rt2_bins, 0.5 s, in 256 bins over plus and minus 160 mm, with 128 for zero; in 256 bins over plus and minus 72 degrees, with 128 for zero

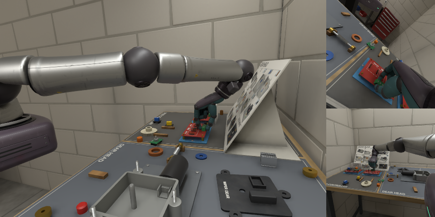R 561 -319 38, 4 8 -100, -29 96 6, 4, tips 17 33 124, 17 60 125, 6 45 63, -10 43 56, -22 41 51. Camera -50 -573 263, 79 57 -22, 57 -82 -7

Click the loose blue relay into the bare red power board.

0 129 131 148 128 129 123 190 127 117 128 128 139 128 128 127 135 128 127 134 128 127 133
